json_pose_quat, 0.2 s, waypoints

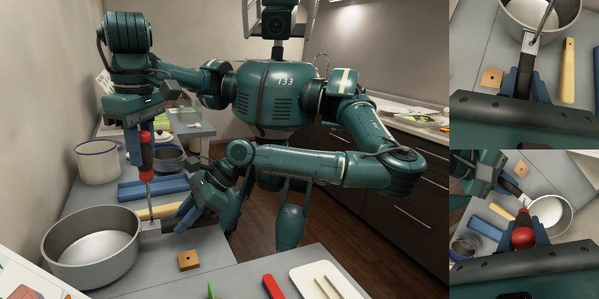R 556 -84 1078, 0 1 -100, 99 16 0, 29. L 516 -38 908, 49 -46 -74, -68 -73 0, 27. Base. Camera 859 244 1280, -82 -41 -40, -47 88 3
{"right": {"position": [0.556, -0.084, 1.078], "rotation": [0.003, -0.649, -0.760, -0.002], "gripper": 0.029}, "left": {"position": [0.516, -0.038, 0.908], "rotation": [0.133, 0.869, -0.340, 0.333], "gripper": 0.027}, "base": [0.000, 0.000, 0.000]}

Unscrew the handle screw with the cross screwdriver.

{"right": {"position": [0.559, -0.085, 1.073], "rotation": [0.002, -0.434, -0.901, -0.001], "gripper": 0.001}, "left": {"position": [0.517, -0.038, 0.909], "rotation": [0.135, 0.868, -0.340, 0.335], "gripper": 0.000}}
